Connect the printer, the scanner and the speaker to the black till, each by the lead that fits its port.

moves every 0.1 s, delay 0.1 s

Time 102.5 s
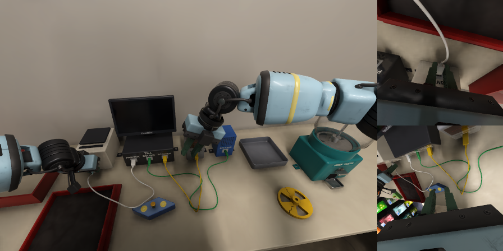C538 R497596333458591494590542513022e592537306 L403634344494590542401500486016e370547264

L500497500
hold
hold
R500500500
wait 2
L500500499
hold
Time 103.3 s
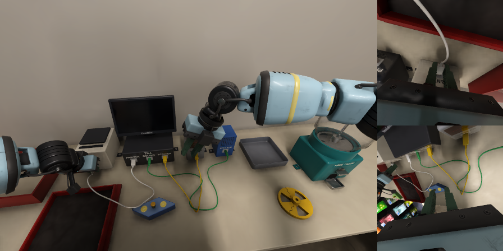C538 R497596333458591494590542513022e592537306 L403633344494589544401500486016e369547263

hold
hold
L500499498
L500499496
L500500496
hold
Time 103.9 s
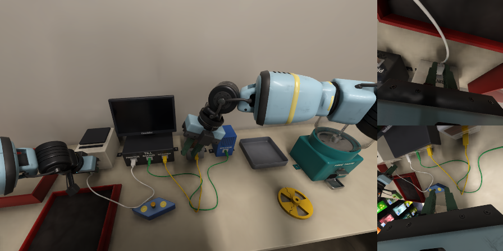C538 R497596333458591494590542513022e592537306 L403633343494589544401500486016e369547262

L500500500
hold
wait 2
L500500500499500500500
L500500500497500499500
L500500499495500499500
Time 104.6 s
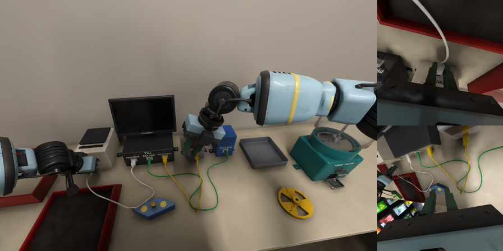C538 R497596333458591494590542513022e592537306 L403633342494590544401500486016e369547262

L500500499495500500500
L500500500496500500500
L501500500497500499500
L500500500498500499500
hold
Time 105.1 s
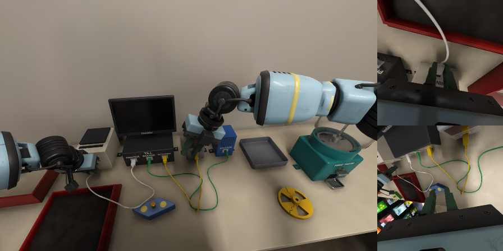C538 R497596333458591494590542513022e592537306 L403633342495593537401500486016e370546264

L500500500
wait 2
L499500503
L499500506
L499500509
L498500510
